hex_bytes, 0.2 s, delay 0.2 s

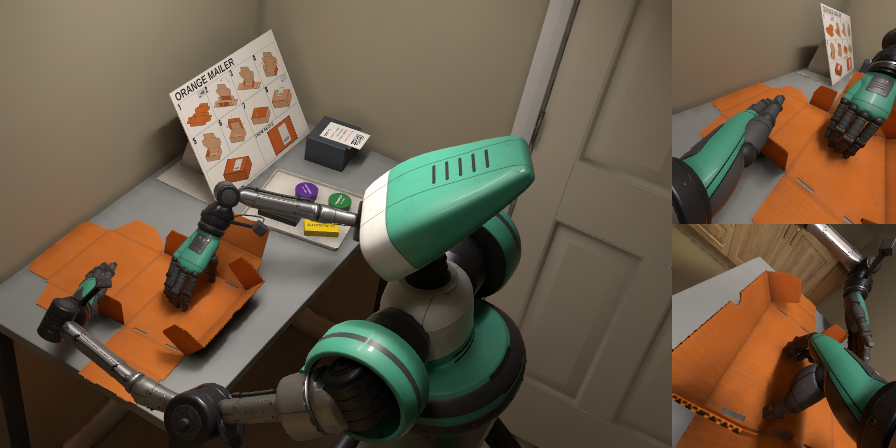R -140 1342 1353, -3 100 0, -50 -2 -86, 89, tips 15 -5 124, 21 98 125, 4 99 125, -12 99 122, -28 99 105. L -283 1317 1268, 60 72 36, 45 7 -89, 29, tips 56 -104 74, 26 -143 97, 4 -153 102, -18 -145 98, -40 -123 85. Base. Camera 2158, 8 64 77, 99 -12 0

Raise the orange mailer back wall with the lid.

80080080080080080039C80080080080080080080080080080080080080080080083586E81780881B828B22800800800800800800800800800800800800800800800800800800
